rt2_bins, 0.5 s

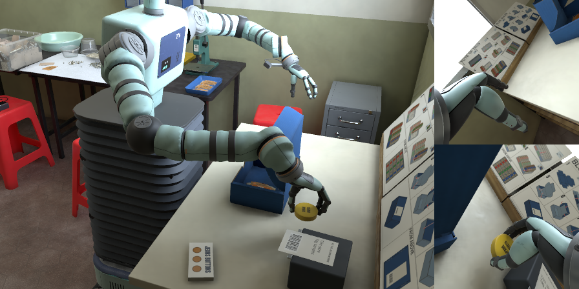R 625 -362 852, 0 0 -100, 94 34 0, 49, tips 13 8 105, 18 68 105, 3 70 105. L 513 240 911, 21 -13 -97, -84 48 -25, 77, tips 12 6 104, 17 -81 107, 3 -85 105. Base. Camera 685 -1211 1462, -29 84 -47, 94 33 2

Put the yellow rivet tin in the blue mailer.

0 85 114 157 128 128 126 159 128 129 127 128 127 128 129 126 127 128 128 128 128 128 128 12 128 128 128 128 128 128 128 128 128 128 128 128
